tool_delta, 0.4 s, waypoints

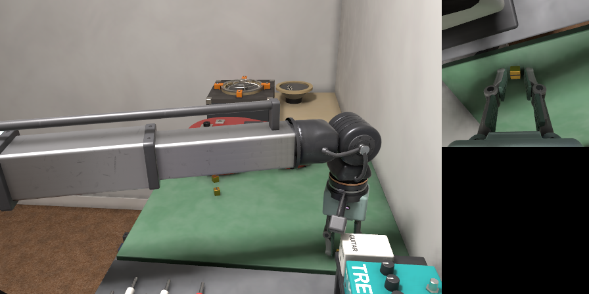R 200 503 576, 0 100 0, -93 0 37, 26. Base. Camera 526, -2 44 90, 100 5 0

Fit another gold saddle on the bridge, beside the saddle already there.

R500500500500500500474
